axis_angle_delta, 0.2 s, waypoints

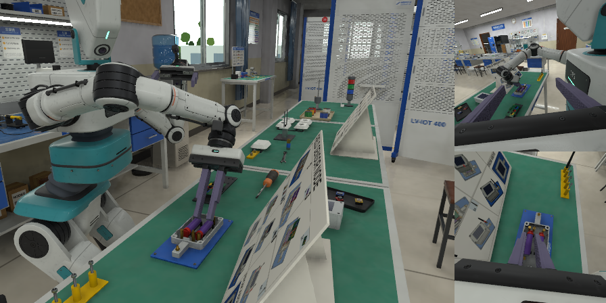R 481 -331 59, -13 -62 -78, -98 20 0, 21. L 289 128 322, 14 -98 -16, -99 -15 4, 128. Base. Camera 615 -1023 427, -11 95 -29, 99 12 1

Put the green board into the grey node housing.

right position: 0.2 0.8 1.8; rotation: 0.04 -0.02 1.00 11.0; gripper: 6.1
left position: 0.0 0.0 0.0
base: 0.0 0.0 0.0
